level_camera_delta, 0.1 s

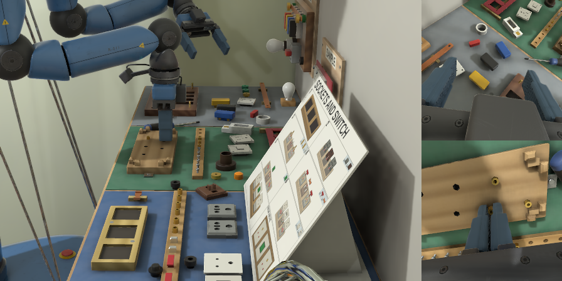R -98 478 1379, 0 100 0, 1 0 100, 7. L -2 357 1722, 44 57 -69, -85 0 -53, 94. Base. Camera 510, 0 34 94, 100 -1 0

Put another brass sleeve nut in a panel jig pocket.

R500504500500500500493 L501501500 B500500500
